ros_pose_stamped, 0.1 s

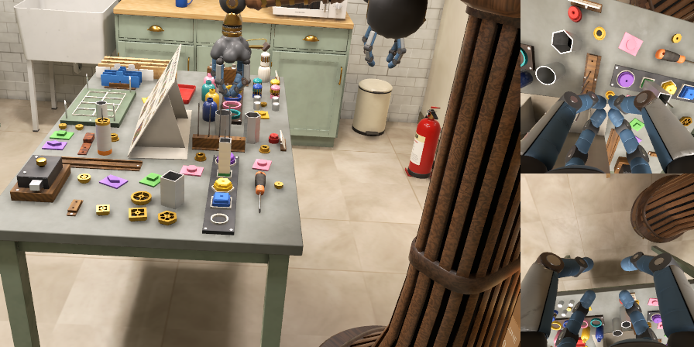R 525 -302 308, 0 0 -100, 0 100 0, 69, tips 0 -45 179, 44 0 179, 0 44 179, -44 0 179. L 697 207 229, -1 1 -100, -95 -33 1, 12, tips 0 16 177, 15 0 176, 0 -16 176, -15 0 176. Base. Camera -679 1238 872, 67 -57 -48, -62 -78 6
right_pose: {position: {x: 0.5253, y: -0.3018, z: 0.3077}, orientation: {x: 0.000, y: -1.000, z: 0.000, w: 0.001}}
right_gripper: {position: 0.0692}
right_thumb: {thumb_x: 0.0000, thumb_y: -0.0445, thumb_z: 0.1792}
right_index: {index_x: 0.0444, index_y: 0.0000, index_z: 0.1788}
right_middle: {middle_x: 0.0000, middle_y: 0.0443, middle_z: 0.1787}
right_ring: {ring_x: -0.0443, ring_y: 0.0000, ring_z: 0.1788}
left_pose: {position: {x: 0.6973, y: 0.2070, z: 0.2286}, orientation: {x: 0.814, y: -0.581, z: -0.006, w: 0.001}}
left_gripper: {position: 0.0120}
left_thumb: {thumb_x: 0.0000, thumb_y: 0.0161, thumb_z: 0.1767}
left_index: {index_x: 0.0154, index_y: -0.0001, index_z: 0.1764}
left_middle: {middle_x: 0.0002, middle_y: -0.0155, middle_z: 0.1763}
left_ring: {ring_x: -0.0149, ring_y: 0.0005, ring_z: 0.1763}
base: {forward: 0.0000, left: 0.0000, turn_left: 0.000}

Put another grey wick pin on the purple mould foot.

right_pose: {position: {x: 0.5252, y: -0.3017, z: 0.3075}, orientation: {x: 0.000, y: -1.000, z: 0.000, w: 0.000}}
right_gripper: {position: 0.0690}
right_thumb: {thumb_x: 0.0000, thumb_y: -0.0445, thumb_z: 0.1793}
right_index: {index_x: 0.0445, index_y: 0.0000, index_z: 0.1791}
right_middle: {middle_x: 0.0000, middle_y: 0.0450, middle_z: 0.1790}
right_ring: {ring_x: -0.0450, ring_y: 0.0000, ring_z: 0.1791}
left_pose: {position: {x: 0.7288, y: 0.1793, z: 0.2059}, orientation: {x: 0.769, y: -0.639, z: -0.003, w: 0.001}}
left_gripper: {position: 0.0188}
left_thumb: {thumb_x: 0.0000, thumb_y: 0.0189, thumb_z: 0.1791}
left_index: {index_x: 0.0194, index_y: -0.0001, index_z: 0.1784}
left_middle: {middle_x: 0.0002, middle_y: -0.0197, middle_z: 0.1794}
left_ring: {ring_x: -0.0191, ring_y: 0.0004, ring_z: 0.1795}
